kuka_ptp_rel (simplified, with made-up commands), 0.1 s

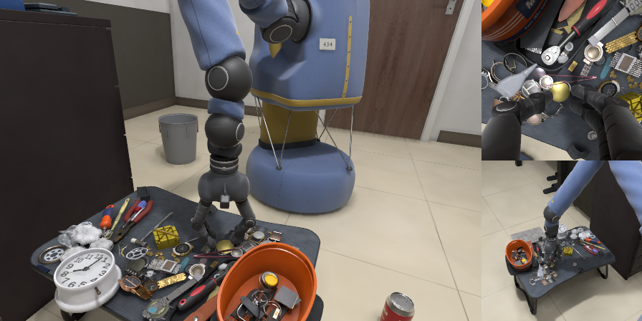R joints -47 130 -2 109 -30 9 -118, 599 -610 292, 1 -1 -100, -34 -94 0, 31, tips 0 -28 177, 15 26 178, -15 26 178. Torso joints 188. Camera 1090 -769 717, -85 34 -40, 36 93 3

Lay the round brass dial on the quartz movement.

PTP_REL {A1 -0.32, A2 -0.09, A3 0.05, A4 -0.11, A5 0.15, A6 -0.15, A7 -0.07}
GRIP(31.2)
